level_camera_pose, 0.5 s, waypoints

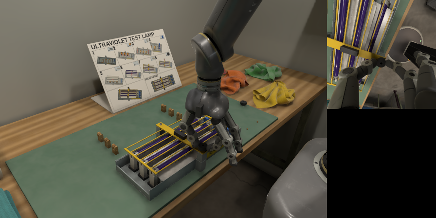R 120 453 587, 2 100 -1, 88 -2 -47, 21, tips 0 -24 175, 30 95 176, 0 20 177, -30 95 176. Base. Camera 565, 1 50 86, 100 -1 0
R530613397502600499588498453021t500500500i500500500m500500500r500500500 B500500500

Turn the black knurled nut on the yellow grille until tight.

R530613397501600498549498413026t500497500i500501500m500503500r500501500
